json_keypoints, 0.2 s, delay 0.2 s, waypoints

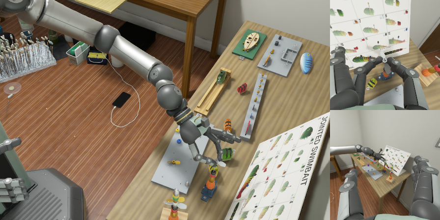R 478 -99 414, 55 83 -7, 83 -54 16, 126, tips 0 -75 145, 23 74 147, 0 74 147, -23 74 147. L 775 322 188, 84 -14 -52, -23 -97 -11, 7, tips 0 13 145, 23 -91 138, 0 -12 148, -23 -94 136. Base. Camera 971 -262 1075, -36 55 -75, 82 57 3
{"right": {"points": [411.4, -198.3, 423.0, 417.5, -59.4, 403.0, 538.4, -138.2, 425.7], "thumb": [0.0, -75.3, 145.1], "index": [23.0, 73.6, 146.7], "middle": [0.0, 73.6, 146.7], "ring": [-23.0, 73.6, 146.7]}, "left": {"points": [674.6, 339.1, 251.1, 772.3, 309.1, 186.8, 778.5, 335.5, 189.7], "thumb": [0.0, 13.0, 145.4], "index": [23.0, -91.3, 137.9], "middle": [0.0, -11.9, 147.6], "ring": [-23.0, -93.8, 136.5]}, "base": [0.0, 0.0, 0.000]}

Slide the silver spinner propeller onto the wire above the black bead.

{"right": {"points": [411.5, -198.1, 422.1, 417.5, -59.2, 402.2, 538.4, -138.0, 425.0]}, "left": {"points": [674.5, 339.0, 209.1, 773.1, 312.6, 145.2, 777.7, 332.0, 147.3], "thumb": [0.0, 8.8, 143.7], "index": [23.0, -91.8, 137.8], "middle": [0.0, -4.0, 144.4], "ring": [-23.0, -93.5, 136.7]}, "base": [-0.1, 0.8, 0.000]}
